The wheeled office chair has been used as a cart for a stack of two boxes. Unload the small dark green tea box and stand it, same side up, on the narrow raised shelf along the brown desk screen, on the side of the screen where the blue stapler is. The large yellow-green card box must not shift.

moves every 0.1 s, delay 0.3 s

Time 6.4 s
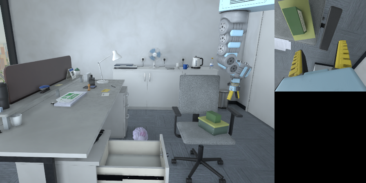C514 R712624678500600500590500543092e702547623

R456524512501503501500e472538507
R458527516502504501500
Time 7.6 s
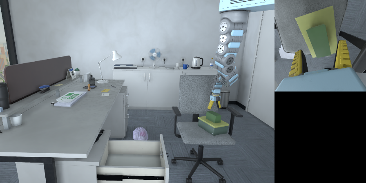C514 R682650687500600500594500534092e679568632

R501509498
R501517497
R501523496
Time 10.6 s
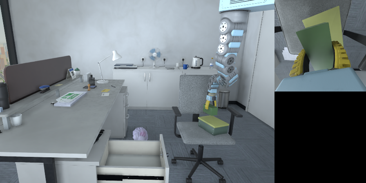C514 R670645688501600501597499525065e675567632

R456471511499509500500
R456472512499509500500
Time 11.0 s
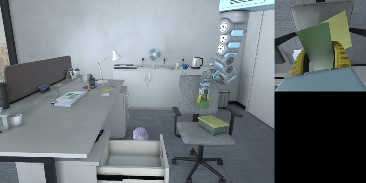C514 R651631693500600500599500512065e666563638

R454474512500509500500e475475522
R454474513500509501500e472474522
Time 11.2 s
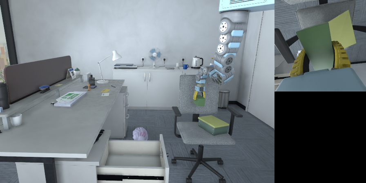C514 R641625696501600500600499505065e660561642

R455475511499509501500e469473520
R455474511500509500500e466474517
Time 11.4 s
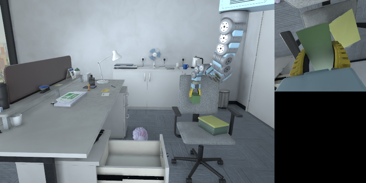C514 R631619699501600500600499498065e655555647

R453473511501509500500
R455475509500509500500
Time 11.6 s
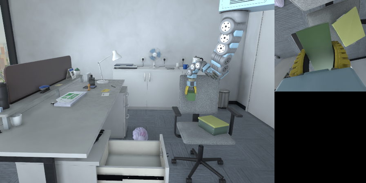C514 R621614701500600499600500491065e648549652

R455474509500508500500
R455471509500508500500
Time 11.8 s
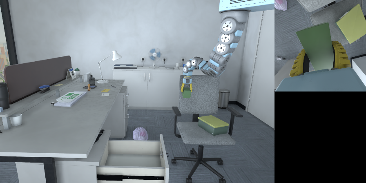C514 R611608704500600500599500484065e640544655

R456471506500509499500
R456471505500509499500
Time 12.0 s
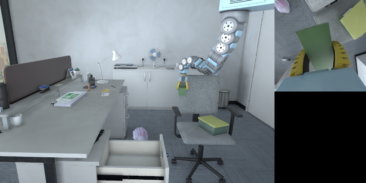C514 R601602707500600500597500477065e630541658

R456470503500509500500
R457468501500508500500
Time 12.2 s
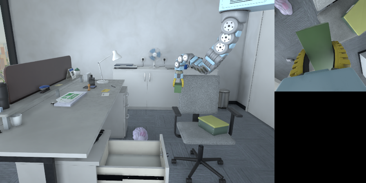C514 R591596708500600500596500471065e620536660

R460468498500508500500e458471498
R467471496500508500500e462469493
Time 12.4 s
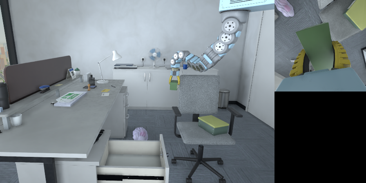C514 R581589709500600500593500464065e611531661

R474475495500506500500e467470489
R486487496500503499500e479483492
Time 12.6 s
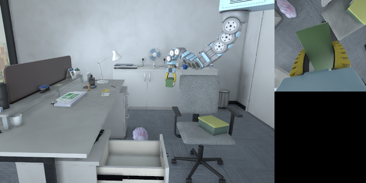C514 R572582709500600499591500458065e601524661

R495495499e492494497
hold
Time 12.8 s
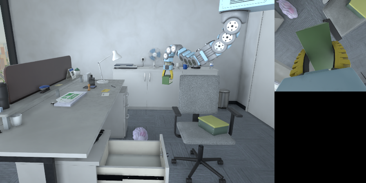C514 R566577708500600499589500454065e594518659

hold
hold
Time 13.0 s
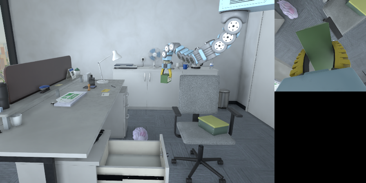C514 R565575708500600499588499453065e592516659

B501502501
B504506502
B509510504
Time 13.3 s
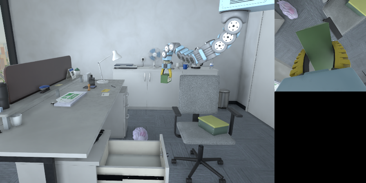C514 R565575708500600500588499453065e592516659

B513515506
B515520508
